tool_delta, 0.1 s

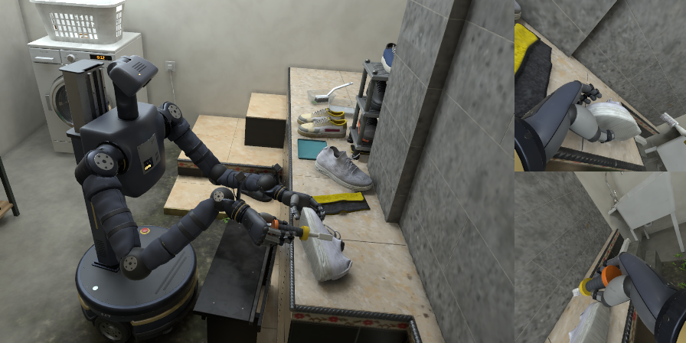R 133 700 818, 97 25 4, 6 -4 -100, 18, tips 15 29 125, 23 63 126, 7 61 125, -10 41 61, -21 40 56. L 228 814 1041, 22 11 -97, -98 -3 -22, 76, tips 15 -3 125, 21 -92 126, 4 -95 125, -13 -94 121, -28 -94 107. Base. Camera 1564, 3 53 85, 100 -6 0

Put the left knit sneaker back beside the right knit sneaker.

R500500500500500500485t502506499i499496499m500499500r500500499l500500500 L499500513500500500494t500493500i500502500m500502500r500501500l500500500 B500500500
